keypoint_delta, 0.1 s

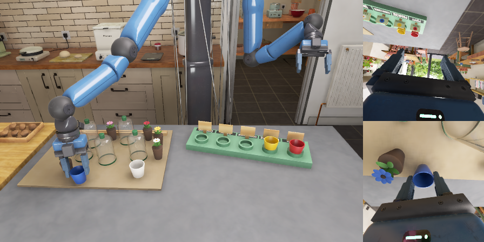R -372 545 632, 4 98 -18, 98 0 19, 50. L 513 326 947, -18 67 -72, 97 0 -24, 94. Base. Camera 1487, -2 50 87, 100 4 0

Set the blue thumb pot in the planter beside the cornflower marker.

R501499500503499501495499499 L500500500 B500500500
